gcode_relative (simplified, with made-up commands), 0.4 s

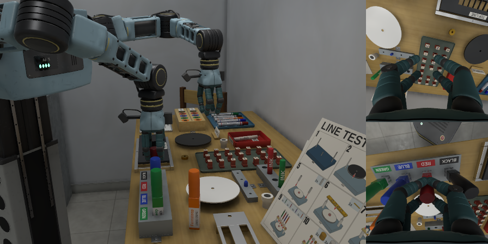R 383 67 138, 0 0 -100, -48 88 0, 0, tips 19 -5 130, 19 6 131, -19 5 131, -19 -5 130. L 435 323 215, 1 0 -100, -71 70 0, 26, tips 19 21 131, 19 -21 131, -19 -20 131, -19 20 131. Base. Camera 865 -627 487, -47 84 -29, 88 48 -2

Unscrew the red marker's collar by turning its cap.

T1 G91 G1 X-0.4 Y-0.4 Z0.1 A0.0 B0.1 C15.0 S0.0
T1 M100 (thumb) 0.4 17.1 -19.0
T1 M100 (index) 0.0 -17.3 -33.2
T1 M100 (middle) 0.0 -16.5 -33.2
T1 M100 (ring) 0.0 16.6 -31.2
T2 G91 G1 X0.0 Y0.0 Z0.0 A0.0 B0.0 C0.0 S25.7
